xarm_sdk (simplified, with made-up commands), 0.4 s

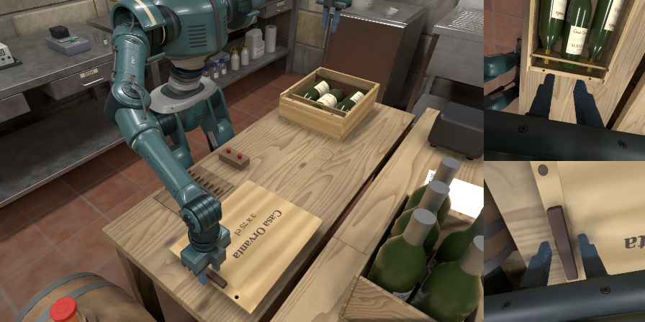R 550 -476 839, 0 0 -100, -1 100 0, 36. L 358 360 1167, -1 0 -100, 100 -1 -1, 26. Base. Camera 886 -761 1537, -49 60 -63, 77 64 0
right.set_servo_cartesian([550.4, -475.9, 838.8, 179.8, 0.0, -179.3])
right.set_gripper_position(276)
left.set_servo_cartesian([357.8, 359.7, 1166.8, -179.6, -0.1, 89.7])
left.set_gripper_position(204)
base.move(0.0, 0.0, 0.0)

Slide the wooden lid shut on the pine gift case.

right.set_servo_cartesian([550.7, -476.4, 835.6, 180.1, -0.4, -179.8])
right.set_gripper_position(0)
left.set_servo_cartesian([358.5, 359.3, 1166.5, -179.5, 0.0, 89.5])
base.move(0.1, -0.1, 0.0)
